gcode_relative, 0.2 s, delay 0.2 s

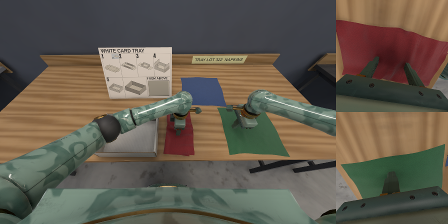R 427 -359 36, 1 0 -100, 100 -1 1, 0. L 428 -55 23, -1 1 -100, -100 6 1, 70. Base. Head 0 54. Camera 137 0 570, 58 0 -81, 0 -100 0

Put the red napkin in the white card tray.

T1 G91 G1 X0.0 Y0.0 Z0.0 A0.0 B0.0 C0.0 S1.2
T2 G91 G1 X-0.8 Y0.1 Z-4.0
